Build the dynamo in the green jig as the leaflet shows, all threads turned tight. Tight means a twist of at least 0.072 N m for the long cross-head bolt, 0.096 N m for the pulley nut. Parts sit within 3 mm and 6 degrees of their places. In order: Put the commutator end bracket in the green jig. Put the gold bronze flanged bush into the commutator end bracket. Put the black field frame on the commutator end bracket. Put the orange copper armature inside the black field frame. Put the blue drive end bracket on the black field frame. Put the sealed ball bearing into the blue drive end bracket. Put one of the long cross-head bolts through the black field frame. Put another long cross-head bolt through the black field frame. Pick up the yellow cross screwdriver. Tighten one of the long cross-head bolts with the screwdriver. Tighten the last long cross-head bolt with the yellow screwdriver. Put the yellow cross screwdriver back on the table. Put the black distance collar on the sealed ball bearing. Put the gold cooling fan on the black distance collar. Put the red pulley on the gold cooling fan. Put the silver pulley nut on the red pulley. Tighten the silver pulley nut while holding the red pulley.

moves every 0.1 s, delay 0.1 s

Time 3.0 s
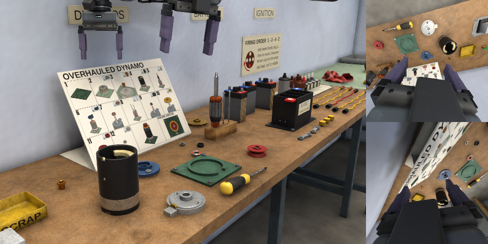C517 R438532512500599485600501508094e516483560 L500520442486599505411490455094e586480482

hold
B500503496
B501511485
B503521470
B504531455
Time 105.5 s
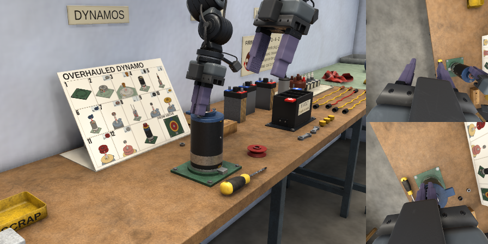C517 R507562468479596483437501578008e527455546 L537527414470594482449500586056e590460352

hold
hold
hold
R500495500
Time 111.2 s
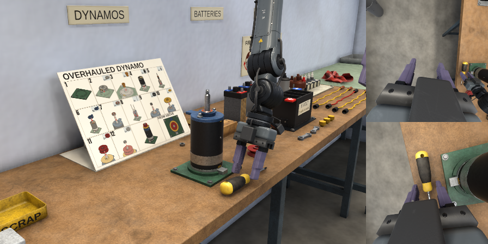C517 R538602456474592471426500568046e562471514 L576527380473594477436500577056e638460327

R500506500500500501460
R500503501500500501461
R500501501500500500500
hold
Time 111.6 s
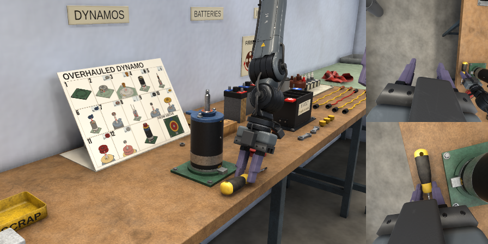C517 R538603456473592471426500568026e564472513 L576527380473594477436500577056e638460327

hold
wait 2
R500493501e491494505
R500484501
R498477500
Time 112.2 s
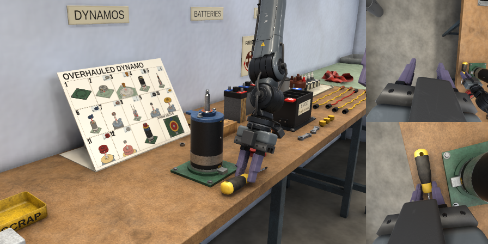C517 R538602456473592471426500568026e562471513 L576527380473594477436500577056e638460327

R500475500
R500479500
R500485499
R500491499
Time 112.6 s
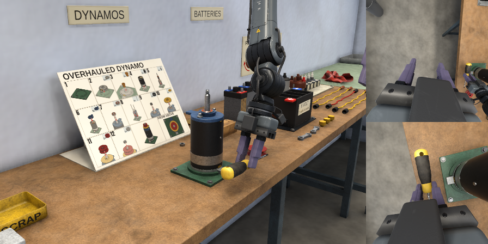C517 R538592457473592471426500568026e555465522 L576527380473594477436500577056e638460327

R500495500
hold
hold
hold
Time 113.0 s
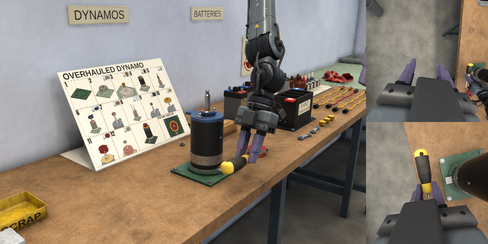C517 R538590456473592471426500568026e555464523 L576527380473594477436500577056e638460327

B500500497
B498501489
R500499500 B495503477
B492505465
